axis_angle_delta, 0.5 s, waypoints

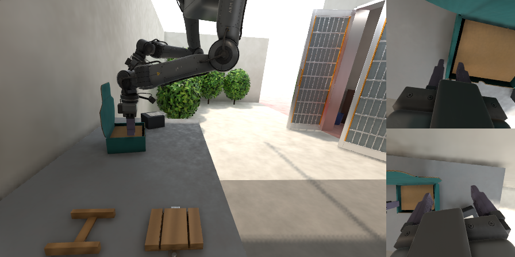R 374 -228 275, 53 3 -85, 5 -100 0, 87. L 362 82 99, 2 0 -100, -8 -100 0, 30. Base. Camera 360 835 362, -32 -89 -32, -94 33 5

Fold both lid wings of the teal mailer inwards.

right position: 0.0 0.0 0.0; gripper: 2.8
left position: 0.3 0.0 2.8; rotation: -0.06 -1.00 0.05 14.5
